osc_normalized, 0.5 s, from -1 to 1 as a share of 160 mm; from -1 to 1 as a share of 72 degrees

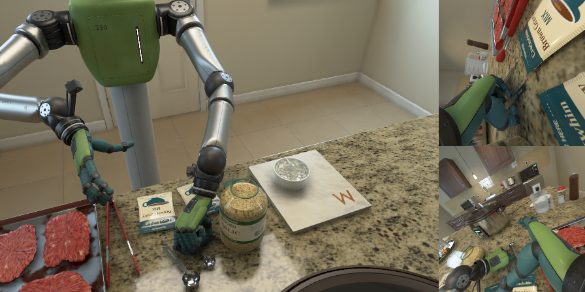R 701 -31 216, 30 84 -46, 94 -33 1, 96, tips 16 -36 106, 21 130 107, 4 130 108, -13 131 104, -31 125 83. L 800 101 0, 49 18 -85, -35 94 -1, 10, tips 17 -29 107, 17 -65 108, 6 -44 74, -10 -40 66, -22 -39 59. Camera 1279 10 693, -76 23 -61, 29 96 0

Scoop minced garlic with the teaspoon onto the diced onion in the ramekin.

[0.000, 0.000, 0.000, 0.000, 0.000, 0.000, -1.00, 0.000, 0.000, 0.000, 0.000, 0.000, 0.000, 0.000, 0.000, 0.000, 0.000, 0.000, 0.000, 0.000, 0.000, 0.000, -0.001, -0.001, -0.007, 0.000, 0.000, 0.000, 0.95, 0.001, -0.029, -0.001, 0.001, 0.030, 0.004, 0.000, 0.000, 0.000, 0.000, 0.000, 0.000, 0.000, 0.000, 0.000]
